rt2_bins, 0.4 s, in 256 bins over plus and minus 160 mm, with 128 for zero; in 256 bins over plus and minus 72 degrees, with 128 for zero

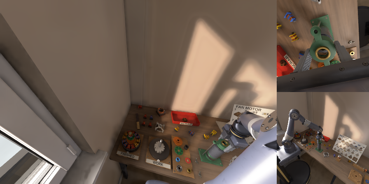R 425 -225 192, 0 0 -100, -100 -8 0, 58. Base. Camera 24 179 764, 77 24 -59, 30 -95 0

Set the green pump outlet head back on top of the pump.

0 128 128 114 128 128 128 144 128 128 128
